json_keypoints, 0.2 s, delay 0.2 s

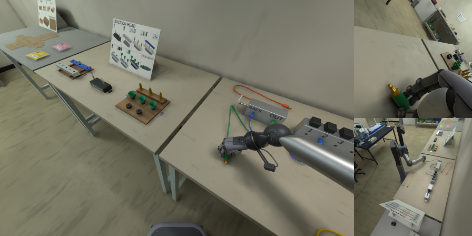R 389 -199 863, 5 3 -100, 27 96 5, 13, tips 12 23 105, 21 49 106, 5 48 105, -8 34 56. Base. Head 0 49. Camera 128 -2 1384, 66 0 -75, 0 -100 0
{"arm": {"points": [383.3, -202.7, 983.3, 385.0, -214.5, 862.7, 393.7, -182.8, 864.2], "thumb": [12.3, 22.9, 104.8], "index": [20.7, 48.7, 106.2], "middle": [5.1, 48.2, 105.2], "ring": [-8.2, 33.6, 55.6]}, "base": [0.0, 0.0, 0.000], "head": [0.002, 0.850]}

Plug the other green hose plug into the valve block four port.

{"arm": {"points": [383.4, -202.7, 982.3, 386.8, -208.0, 862.0, 392.1, -188.8, 863.0], "thumb": [12.9, 28.1, 103.7], "index": [19.6, 44.3, 104.5], "middle": [5.1, 44.3, 104.7], "ring": [-8.2, 33.9, 55.3]}, "base": [-0.1, 0.1, 0.000], "head": [0.003, 0.850]}
